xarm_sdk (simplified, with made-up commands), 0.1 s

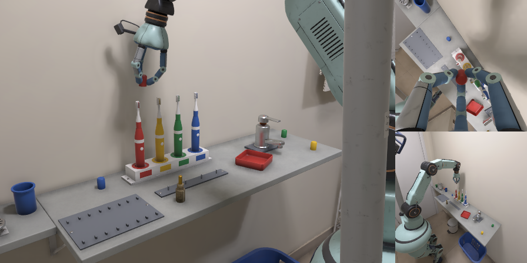R 586 146 301, 15 20 -97, 41 -91 -12, 17, tips 0 -16 146, 15 8 146, -15 9 146. Base. Camera -253 635 466, 73 -60 -31, -63 -78 1
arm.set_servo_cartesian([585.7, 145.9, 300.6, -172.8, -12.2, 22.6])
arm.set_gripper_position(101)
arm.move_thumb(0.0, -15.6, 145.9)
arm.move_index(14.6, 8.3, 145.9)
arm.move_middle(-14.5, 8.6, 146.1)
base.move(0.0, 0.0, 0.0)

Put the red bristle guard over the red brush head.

arm.set_servo_cartesian([587.2, 159.8, 288.8, -172.4, -12.3, 23.0])
arm.set_gripper_position(13)
arm.move_thumb(0.0, -7.9, 142.6)
arm.move_index(4.6, 2.1, 141.4)
arm.move_middle(-4.7, 3.0, 141.4)
base.move(-0.1, 0.1, 0.0)
